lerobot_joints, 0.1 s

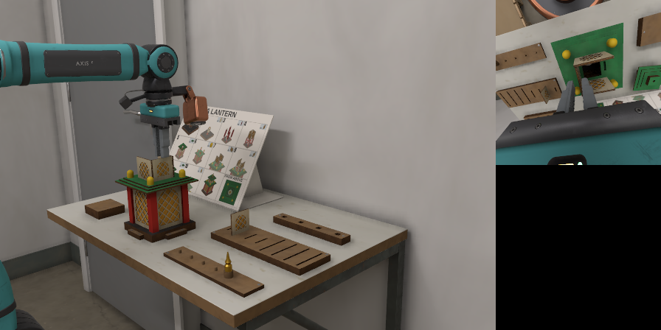R joints -11 -18 110 0 88 -1, 463 78 216, 0 0 -100, -21 98 0, 15. Camera 22 -1142 502, 48 84 -25, 87 -50 -2
{"j1.pos": -11.1, "j2.pos": -17.9, "j3.pos": 110.4, "j4.pos": -0.2, "j5.pos": 87.7, "j6.pos": -1.3, "grip.pos": 13}

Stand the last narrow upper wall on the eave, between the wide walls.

{"j1.pos": -8.5, "j2.pos": -16.6, "j3.pos": 107.9, "j4.pos": -0.2, "j5.pos": 88.9, "j6.pos": -3.9, "grip.pos": 13}
